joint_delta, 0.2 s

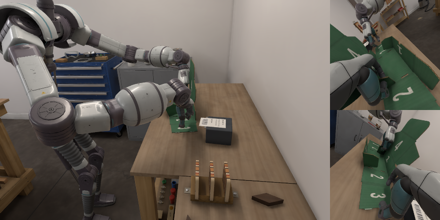R joints 54 51 -54 95 84 -55 -37, 677 -223 38, 5 4 -100, 44 90 6, 35, tips 23 20 141, 23 96 142, 9 54 93. L joints 62 36 -58 86 85 -67 -55, 703 96 39, 9 0 -100, -3 100 0, 0, tips 24 -47 132, 29 -66 134, 9 -57 76. Torso joints 553. Base. Camera 584 -1106 559, -1 89 -45, 100 -2 -6

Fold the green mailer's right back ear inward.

R510485506480449525582499t500501499i500499500m500500499 L495494496483502502488500t503484493i502514492m500501502 T498 B500500500
